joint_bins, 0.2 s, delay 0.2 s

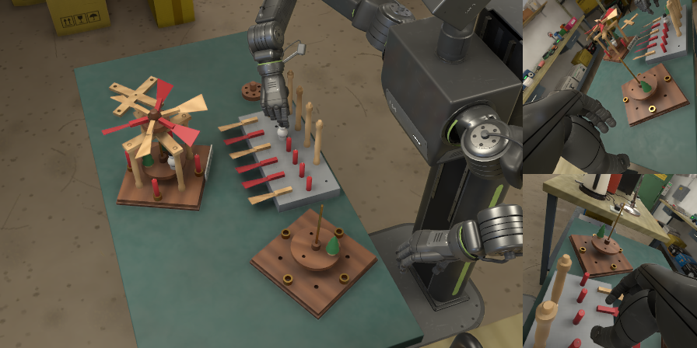R joints 110 75 -111 131 116 -52 -16, 350 -167 160, -23 10 -97, 39 92 1, 19, tips 13 17 104, 13 61 105, 5 36 62, -8 34 56, -18 33 50. L joints 64 123 -50 129 134 -64 -38, 295 371 265, 0 0 -100, -71 70 -1, 36, tips 12 -15 104, 18 -63 105, 3 -64 105, -10 -64 102, -23 -66 92. Torso joints 665. Base. Camera 764 866 1233, -21 -62 -75, -94 33 -1

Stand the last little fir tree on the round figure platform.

122 140 132 100 145 107 108 60 128 128 128 128 128 128 128 128 128 128 128 128 128 128 128 128 128 128 128 128 128 128 114 128 128 128 128 128 128 128 128 128 128 128 128 128 128 128 128 128 128 128
